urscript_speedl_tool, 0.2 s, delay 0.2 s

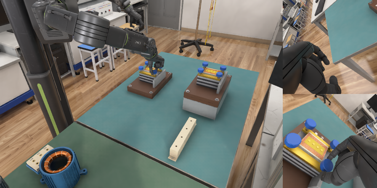R 48 507 902, -1 100 1, 56 0 83, 15, tips 12 20 104, 13 60 106, 6 37 59, -8 34 54, -18 32 49. L -47 435 1365, 0 100 0, -96 0 28, 16, tips 14 -20 90, 14 -59 92, 5 -36 62, -8 -34 55, -18 -33 50. Base. Camera 617, -2 58 81, 100 3 0

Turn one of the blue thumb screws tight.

speedl(in_tool([0.000, 0.000, 0.000, 0.00, 0.00, 0.00]), a=5) # right
rq_move(242) # right
set_thumb([-0.009, 0.027, 0.000]) # right
set_index([0.008, -0.024, 0.000]) # right
set_middle([0.000, 0.000, 0.000]) # right
set_ring([0.000, 0.000, 0.000]) # right
set_little([0.000, 0.000, 0.000]) # right
speedl(in_tool([0.000, 0.000, 0.000, 0.00, 0.00, 0.00]), a=5) # left
rq_move(206) # left
set_thumb([0.000, 0.000, 0.000]) # left
set_index([0.000, 0.000, 0.000]) # left
set_middle([0.000, 0.000, 0.000]) # left
set_ring([0.000, 0.000, 0.000]) # left
set_little([0.000, 0.000, 0.000]) # left
set_base([0.000, 0.000, 0.00])
